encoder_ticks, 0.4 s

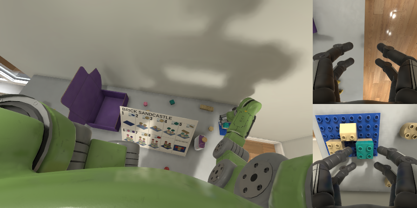R joints 30 4 29 54 148 103 25, 459 -413 45, 1 -1 -100, -5 100 -1, 47, tips 18 -32 146, 18 32 146, -18 27 146, -18 -27 146. L joints 98 -31 58 90 109 160 11, 37 505 221, 0 0 -100, -100 0 0, 46, tips 18 31 147, 18 -31 147, -18 -31 147, -18 31 147. Torso joints 837. Base. Camera 94 11 884, 45 8 -89, 17 -98 0
2385,2088,2376,2661,3727,3225,2331,47,18,-32,146,18,32,146,-18,27,146,-18,-27,146,3165,1695,2711,3070,3293,3868,2175,46,18,31,147,18,-31,147,-18,-31,147,-18,31,147,837,0,0,2048

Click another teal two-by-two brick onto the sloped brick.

2384,2070,2405,2680,3708,3267,2313,47,18,-32,146,18,32,147,-18,30,147,-18,-30,147,3165,1696,2710,3070,3293,3868,2175,46,18,30,146,18,-31,147,-18,-31,147,-18,31,147,837,0,0,2048
